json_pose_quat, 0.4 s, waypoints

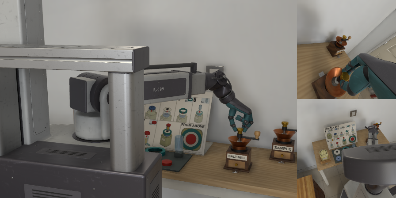R 552 -398 166, 0 1 -100, 30 -95 -1, 20, tips 15 30 122, 25 64 123, 6 65 123, -8 28 67, -17 31 57. Base. Camera -942 -459 594, 94 28 -21, 29 -96 0
{"arm": {"position": [0.552, -0.398, 0.166], "rotation": [0.005, -0.988, -0.152, -0.003], "gripper": 0.020, "thumb": [0.015, 0.030, 0.122], "index": [0.025, 0.064, 0.123], "middle": [0.006, 0.065, 0.123], "ring": [-0.008, 0.028, 0.067], "little": [-0.017, 0.031, 0.057]}, "base": [0.000, 0.000, 0.000]}

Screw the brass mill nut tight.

{"arm": {"position": [0.552, -0.399, 0.167], "rotation": [0.001, -0.955, 0.298, 0.002], "gripper": 0.005, "thumb": [0.016, 0.045, 0.117], "index": [0.022, 0.055, 0.121], "middle": [0.006, 0.058, 0.120], "ring": [-0.008, 0.028, 0.064], "little": [-0.016, 0.031, 0.058]}}
